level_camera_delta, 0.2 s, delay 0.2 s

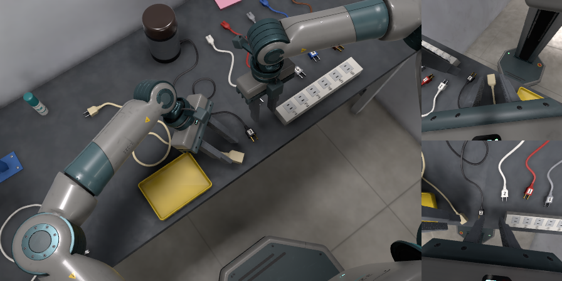R 129 863 386, 8 99 -13, 84 0 54, 41. L 40 878 288, 62 76 -19, -30 0 -95, 46. Camera 944, -1 94 34, 100 1 0

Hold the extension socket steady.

R499508498500500500500 L504511500500499499500
